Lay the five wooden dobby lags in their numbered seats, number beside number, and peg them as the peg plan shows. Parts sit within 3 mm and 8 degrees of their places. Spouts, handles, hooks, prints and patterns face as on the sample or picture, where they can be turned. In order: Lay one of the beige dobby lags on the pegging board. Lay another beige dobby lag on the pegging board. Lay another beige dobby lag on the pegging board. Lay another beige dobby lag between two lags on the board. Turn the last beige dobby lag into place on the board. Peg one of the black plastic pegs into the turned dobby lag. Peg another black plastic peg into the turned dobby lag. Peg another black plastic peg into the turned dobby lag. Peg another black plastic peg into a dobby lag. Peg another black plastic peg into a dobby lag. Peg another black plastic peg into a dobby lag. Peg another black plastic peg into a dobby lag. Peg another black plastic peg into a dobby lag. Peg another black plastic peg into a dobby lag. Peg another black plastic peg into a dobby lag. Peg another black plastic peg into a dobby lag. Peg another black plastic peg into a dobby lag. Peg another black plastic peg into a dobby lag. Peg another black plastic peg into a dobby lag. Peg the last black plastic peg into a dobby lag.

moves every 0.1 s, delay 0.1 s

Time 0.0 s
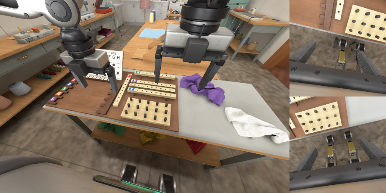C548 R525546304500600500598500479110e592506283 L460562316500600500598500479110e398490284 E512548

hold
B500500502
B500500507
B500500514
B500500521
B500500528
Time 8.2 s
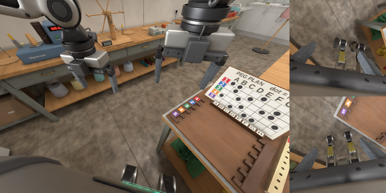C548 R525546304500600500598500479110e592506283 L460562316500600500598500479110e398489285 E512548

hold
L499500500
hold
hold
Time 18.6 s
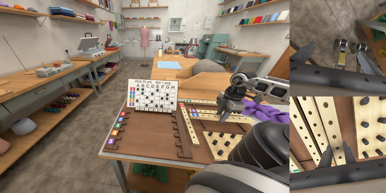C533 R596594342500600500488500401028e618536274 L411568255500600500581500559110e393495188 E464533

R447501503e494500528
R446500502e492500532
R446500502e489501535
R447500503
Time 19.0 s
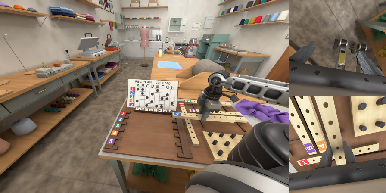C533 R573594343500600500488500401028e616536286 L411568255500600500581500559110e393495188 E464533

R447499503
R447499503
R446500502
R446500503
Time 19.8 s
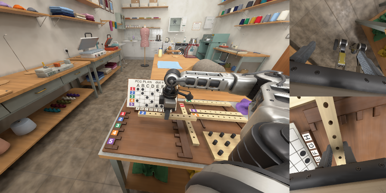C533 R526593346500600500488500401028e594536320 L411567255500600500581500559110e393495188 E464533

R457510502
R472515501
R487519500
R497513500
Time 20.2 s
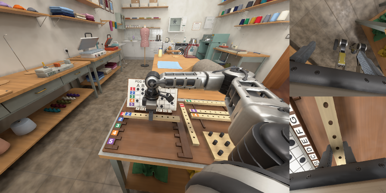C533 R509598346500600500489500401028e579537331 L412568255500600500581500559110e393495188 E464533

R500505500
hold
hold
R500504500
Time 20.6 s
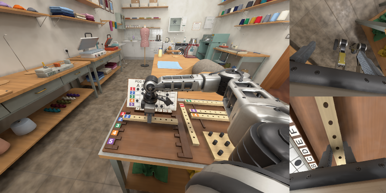C533 R508601346500600500488500401028e578538331 L412568255500600500581500559110e393495188 E464533

R500508500
R500510500
R501509500
R501508500
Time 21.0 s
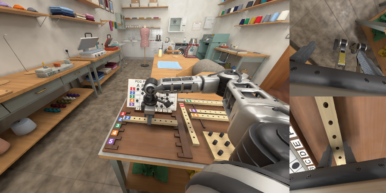C533 R508604346500600500489500401028e577539331 L412568255500600500581500559110e393495188 E464533

R500506500
R499503500
R500501500
hold
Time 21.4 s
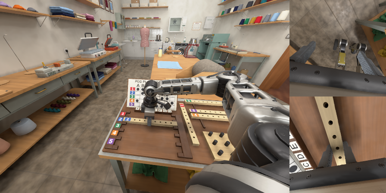C533 R508607346500600500489500401028e577540331 L412568255500600500581500559110e393495188 E464533

hold
R500500500500500500510
R500500500500500500508
hold
hold
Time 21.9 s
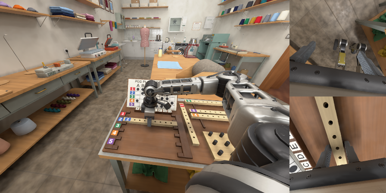C533 R508607346500600500489500401036e577540331 L411568255500600500581500559110e393495188 E464533

R500495501
R500485501
R506475500
R516469500
R530473501
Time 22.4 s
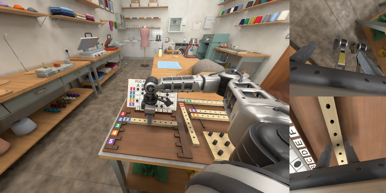C533 R509601347500600500489500401036e579538330 L412568255500600500581500559110e393495188 E464533

R543486502502500500500
R551496503504500499500
R553500503505500499500
R553500503505500499500
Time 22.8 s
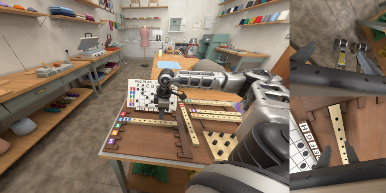C533 R525593347500600503488503401036e593536321 L411568255500600500581500559110e393495188 E464533

R553500503506500499500
R553500504507500499500
R553500504507500499500e526502455 Le500500500
R553500504507500499500
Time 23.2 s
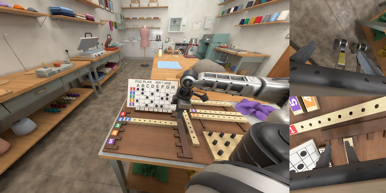C533 R548593349501599513489513401036e608535303 L411568255500600500581500559110e393495188 E464533

R552500504507500499500
R553499503507500498500
R553499503507500499500e511500458
R554500504506500499500e506503460
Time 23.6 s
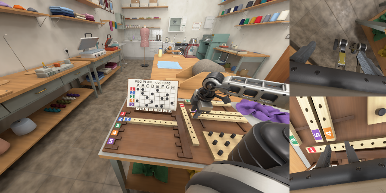C533 R571593350502597523489523403036e616535283 L411568255500600500581500559110e393495188 E464533

R553500504506500499500e504504466
R552500503505500499500e502504472
R551502502504500499500
R541507502503500499500
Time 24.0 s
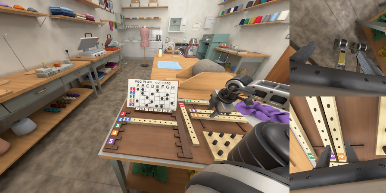C533 R594593352503595531489531406036e619537268 L411568255500600500581500559110e393495188 E464533

R526513501
R512513501
hold
hold
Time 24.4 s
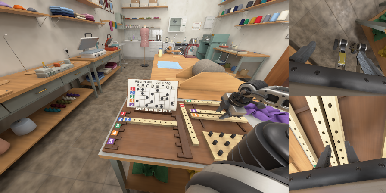C533 R607598352504594533490534406036e619537264 L411568255500600500581500559110e393495188 E464533

hold
R500500500
R500501500
R500507500
R500514500
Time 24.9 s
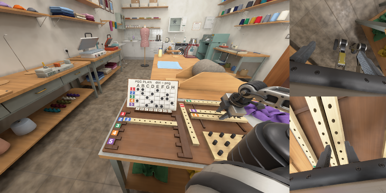C533 R607598352504594533490534406036e619537264 L411568255500600500581500559110e393495188 E464533

R500515500e500505500
R500511500
R500506499
R499503498
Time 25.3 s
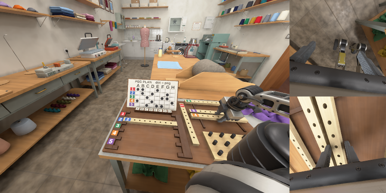C533 R607604352504594533490534406036e619539264 L411568255500600500581500559110e393495188 E464533

R499502497496500501500
R500501497490500501500
R500502498486500502500
R500502499484500502500
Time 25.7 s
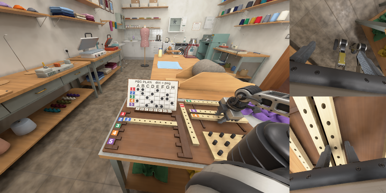C533 R607604352503596527489528404036e619538267 L411568255500600500581500559110e393495188 E464533

R500501499483500502500
R500500500484500502500
R499500500490500501500
R499500500496500500500
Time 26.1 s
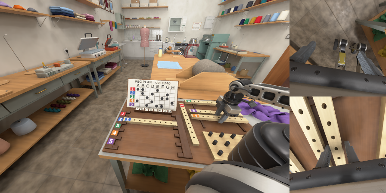C533 R607605351500600503489503401036e617536279 L412568255500600500581500559110e393495188 E464533

R500500500
R500500501500500500464
hold
hold
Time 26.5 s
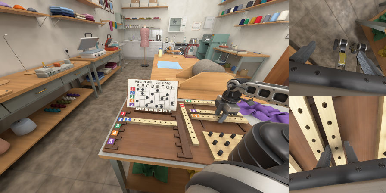C533 R607605351500600500489500401027e617536281 L411568255500600500581500559110e393495188 E464533

hold
R501498500
R501488500
R498478499e501501495
R483474495e502502495
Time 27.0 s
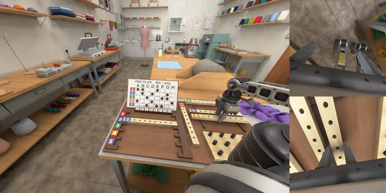C533 R607603351500600500489500401028e617535281 L411568255500600500581500559110e393495188 E464533

R468476491
R456485488
R449495486
R446500486e498501510
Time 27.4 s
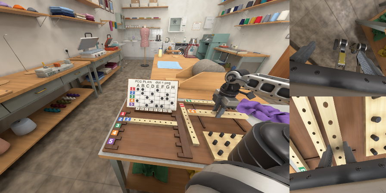C533 R595593348500600500489500401028e617535279 L412567255500600500581500559110e393495188 E464533

R445500486e497503514
R445500486e495502518
R446500485e493501523
R446500485
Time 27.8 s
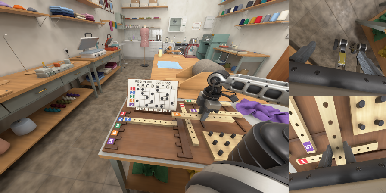C533 R571593342500600500489500401028e616535285 L411567255500600500581500559110e393495188 E464533

R446500485
R446500485
R446500486
R446500486
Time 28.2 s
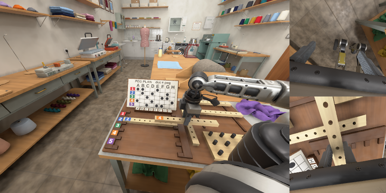C533 R548593335500600500489500401028e610535299 L411567255500600500581500559110e393495188 E464533

R446500485
R446499485
R446500486e455500542
R449504486e452498538
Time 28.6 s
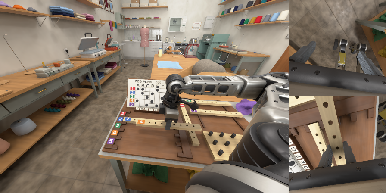C533 R525593329500600500489500401028e596536318 L411567255500600500581500559110e393495188 E464533

R454509488e454500530
R470515492e469506518 Le500503499
R486519496
R497514499
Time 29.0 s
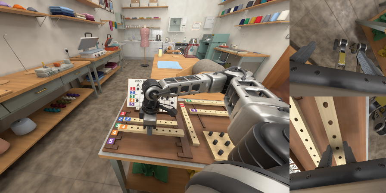C533 R506597324500600500489500401028e578537331 L412567255500600500581500559110e393495188 E464533

R500505500
hold
hold
R500505500
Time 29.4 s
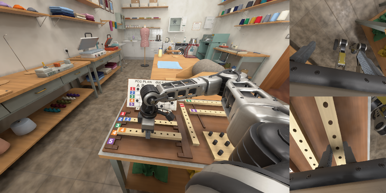C533 R505601324500600500489500401028e576539332 L411567255500600500581500559110e393495188 E464533

R500509500
R500510500
R500509500500501500500
R500508500
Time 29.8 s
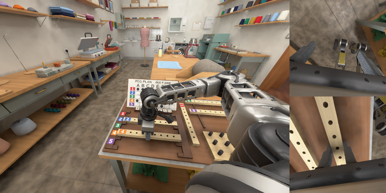C533 R505604324500600500489500401028e576540332 L412567255500600500581500559110e393495188 E464533

R500506500
R500504500
hold
hold
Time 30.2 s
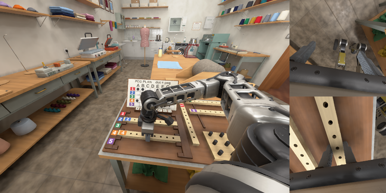C533 R505607324500600500488500401028e576541332 L411567255500600500581500559110e393495188 E464533

R500501500500500500510
R500501500500500500508
hold
hold
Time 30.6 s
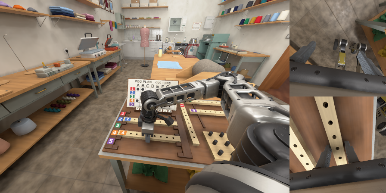C533 R505607324500600500488500401036e576541332 L411567255500600500581500559110e393495188 E464533

R500494500
R500484500
R505475502
R515469506
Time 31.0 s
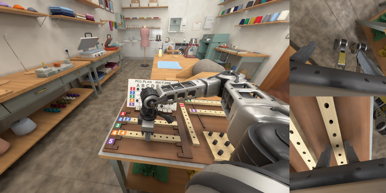C533 R505602324500600500488500401036e576540332 L412567255500600500581500559110e393495188 E464533

R528473510
R540485515
R547496518
R550500518
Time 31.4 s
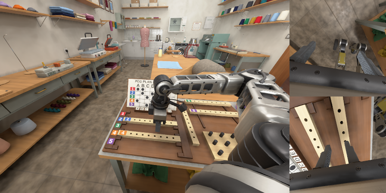C533 R519593329499600500488500401036e588536324 L411567255500600500581500559110e393495188 E464533

R550500518
R549500519
R549500519
R550500519
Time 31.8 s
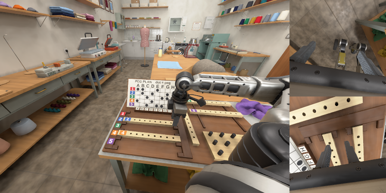C533 R540593337499600500488500401036e604535308 L411567255500600500581500559110e393495188 E464533

R550500519e517501471
R549500519e514502474
R549500518e511501478
R549500518e508500482
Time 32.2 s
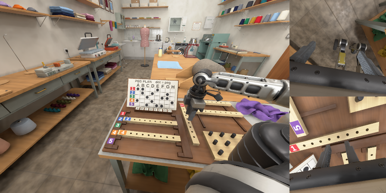C533 R562593345499600500488500401036e612535295 L411567255500600500581500559110e393495188 E464533

R549501518e505501486
R549500519e504500490
R549500519e502500494
R550500519e501500498
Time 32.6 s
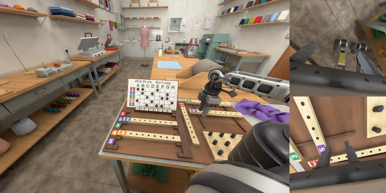C533 R583593353499600500488500401036e615536289 L411567255500600500581500559110e393495188 E464533

R549501518e500500501
R547502518e498500505
R538506515
R525512510
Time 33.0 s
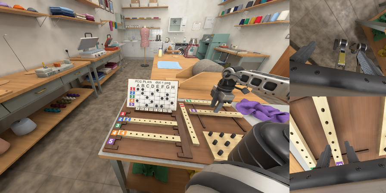C533 R604594361499600500488500401036e615535289 L411567255500600500581500559110e393495188 E464533

R512512505
R504506502
hold
hold
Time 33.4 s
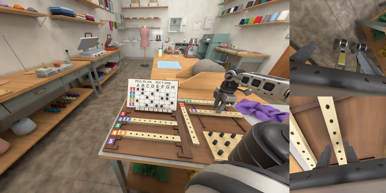C533 R609598362500600500488500401036e614535291 L411567255500600500581500559110e393495188 E464533

hold
R500505500
R500510500
R500515501
R500517500
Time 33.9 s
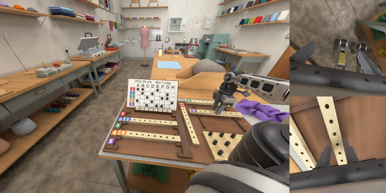C533 R609601362500600500488500401036e614535291 L411567255500600500581500559110e393495188 E464533

R500511500
hold
hold
R500500500500499500464
hold
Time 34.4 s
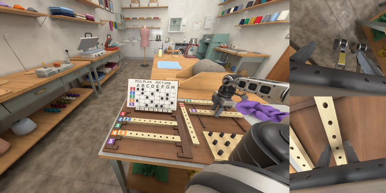C533 R609604362500600500488500401036e613535292 L412567255500600500581500559110e393495188 E464533

R500500500500500500500
hold
R500498500
R500489500
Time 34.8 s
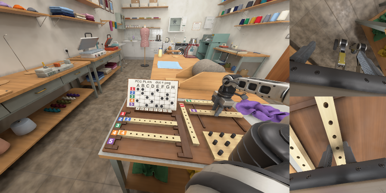C533 R609604362500600500489500401028e613535292 L411567255500600500581500559110e393495188 E464533

R497479499
R485474493e504500492
R472476486e504502488
R460485481e504501488
